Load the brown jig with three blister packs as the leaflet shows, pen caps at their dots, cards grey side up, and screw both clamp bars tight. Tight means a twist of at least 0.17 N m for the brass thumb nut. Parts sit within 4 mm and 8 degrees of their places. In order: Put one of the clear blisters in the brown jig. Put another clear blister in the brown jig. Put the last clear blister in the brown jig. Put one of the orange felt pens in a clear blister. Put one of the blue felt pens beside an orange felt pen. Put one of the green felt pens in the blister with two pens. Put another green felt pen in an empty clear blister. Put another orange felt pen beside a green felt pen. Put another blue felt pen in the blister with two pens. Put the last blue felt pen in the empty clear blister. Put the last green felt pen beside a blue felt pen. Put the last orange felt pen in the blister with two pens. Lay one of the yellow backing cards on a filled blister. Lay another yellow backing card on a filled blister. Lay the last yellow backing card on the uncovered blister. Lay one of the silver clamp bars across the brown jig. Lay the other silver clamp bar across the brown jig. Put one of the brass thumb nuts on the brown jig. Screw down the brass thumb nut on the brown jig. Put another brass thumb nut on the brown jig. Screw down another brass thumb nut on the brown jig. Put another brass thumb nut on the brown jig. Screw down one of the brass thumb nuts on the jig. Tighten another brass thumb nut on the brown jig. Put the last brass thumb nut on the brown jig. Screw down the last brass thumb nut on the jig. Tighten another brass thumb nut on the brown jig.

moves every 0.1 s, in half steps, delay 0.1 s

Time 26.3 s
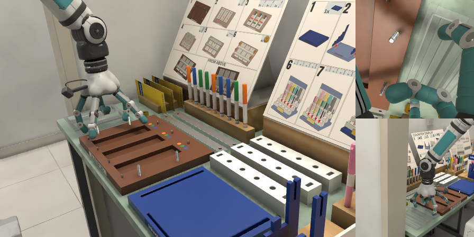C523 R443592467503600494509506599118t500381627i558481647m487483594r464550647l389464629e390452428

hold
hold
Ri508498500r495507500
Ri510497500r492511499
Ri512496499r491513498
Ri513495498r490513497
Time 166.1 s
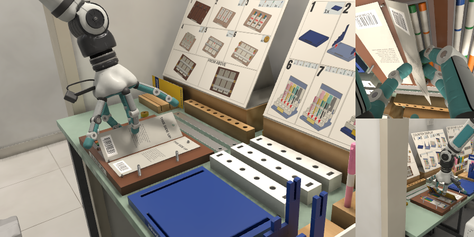C523 R465581433525596489556495583158t500374622i519494646m511514647r431595629l489497647e383447414

R490504510
R492510510t500499499
R494514509t500501501
R493516507
R493516507
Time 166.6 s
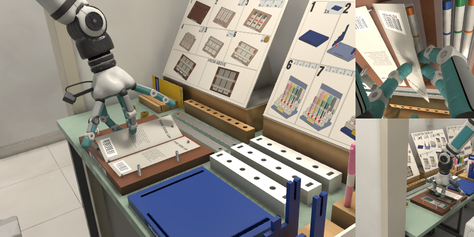C523 R463583436525596489556495583158t500374621i519494646m511514647r431595629l489497647e384448415

R493516507t500499499
R495516505
R495514505t500499499
R495508505t500501501i499500500m499500499l501500499
R495500505i498500500l502500499
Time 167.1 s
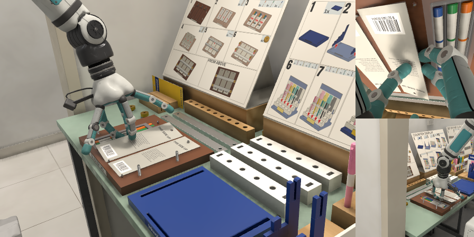C523 R462587438525596489556495583158t500373621i520494647m511515647r431595629l487496647e387449417

R493494507i499500500l501500500
R493486507t500499499
R495466507
R497450505t500499499
R496462501t500501501
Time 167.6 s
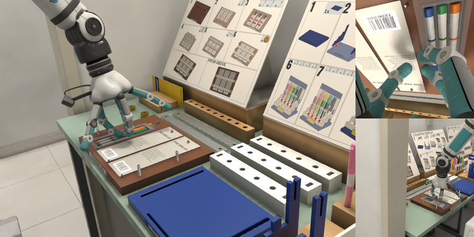C523 R461584441525596489556495583158t500374621i519494647m510515646r431595629l489496647e384448417

hold
R500498498
Rt500499499
Ri498501500l502501500
Rt500499499
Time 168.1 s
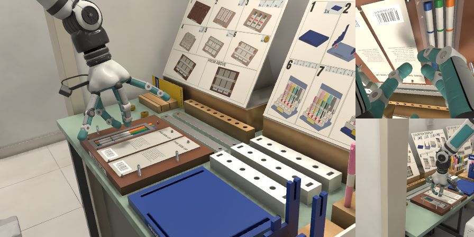C523 R460579441525596489556495583158t500374622i519494647m510515646r431595629l489496647e381447415

Rt500501501l502501500
Rt500501501l502501500
hold
Rt500499499
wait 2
Rt500501501
Rt500501501
hold
Rt500499499
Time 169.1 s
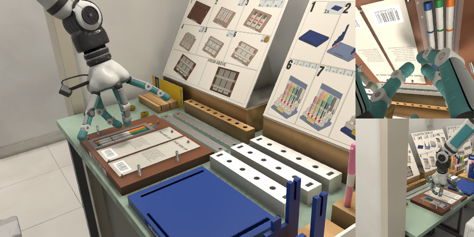C523 R460579441525596489556495583158t500374622i517495647m510515646r431595629l492498647e381447415

hold
R500494502500496500500
R505476525501480496500t500501501
R511458551500462492500t500501501
R515462572499450494500
R520478586497444495500t500499499
R523490593497442495500
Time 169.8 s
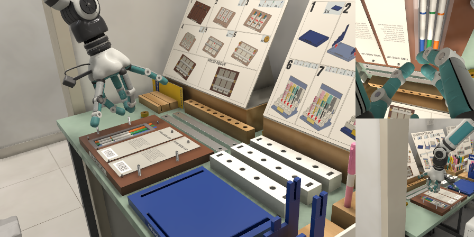C523 R462573451531595495534494594158t500374622i517495647m510515646r431595629l492498647e378446415

R524490595497444495500
R521488594494446493500t500501501
R521488592494446491500
R521490592496446491500
R521490592496448491500t500499499
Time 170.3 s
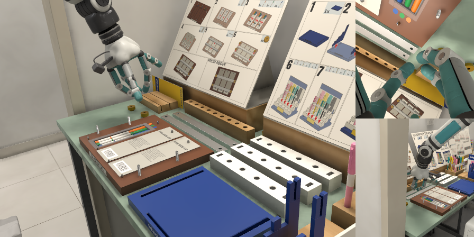C523 R469570477535593507482499598158t500374622i517495647m510515646r431595629l492498647e384449423

R521488594496448489500
R523488593497450486500t500499499
R532494587497452486500t500501501
R541502579495458487500
R548514564496468489500
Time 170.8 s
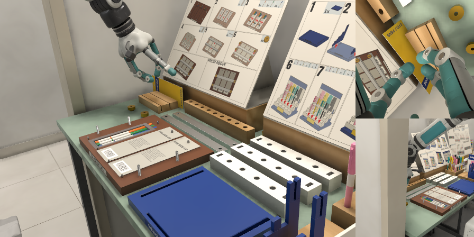C523 R476568503538590520439508579158t500374621i517495647m510515646r431595629l492498647e391454433

R544522544498478492500t500499499
R527526523499490496500
R509522506t500499499
R500512498t500501501
hold
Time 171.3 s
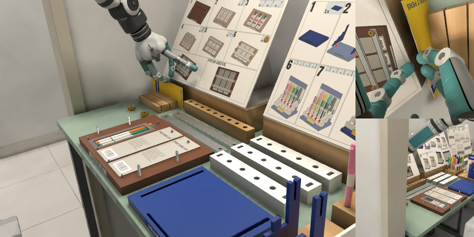C523 R485574514539589524427514567158t500373621i517495647m510515646r431595629l492498647e399461441

hold
Rt500499499
R500500498
R502504498t500499499
R502508498t500501501
R501514496
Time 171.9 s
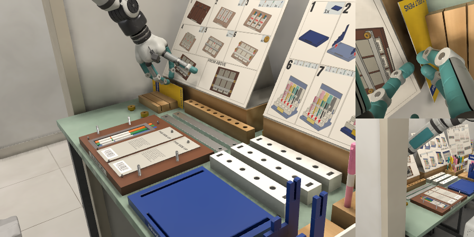C523 R485575514540589524427514567158t500374621i517495647m510515646r431595629l492498647e400461441

R499518496
R500518498t500499499
R500516498
R500510498t500499499
R499506496t500501501
